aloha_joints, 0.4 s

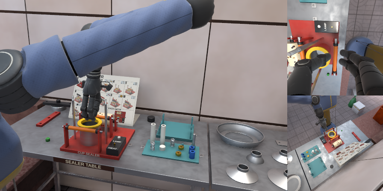R joints 127 54 -122 140 -70 12 -6, 517 -261 207, 1 6 -100, -100 2 -1, 24, tips 0 -24 176, 15 23 178, -15 23 178. Torso joints 611. Base. Camera -452 -701 659, 93 20 -32, 22 -97 4
[2.217, 0.934, -2.133, 2.437, -1.222, 0.216, -0.110, 0.16, 0.000, -0.024, 0.176, 0.015, 0.023, 0.178, -0.015, 0.023, 0.178, 0.611, 0.000, 0.000, 0.000]

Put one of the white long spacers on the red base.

[2.346, 1.079, -2.121, 2.338, -1.266, 0.400, -0.259, 0.17, 0.000, -0.024, 0.177, 0.015, 0.024, 0.178, -0.015, 0.023, 0.178, 0.610, 0.000, 0.000, 0.000]
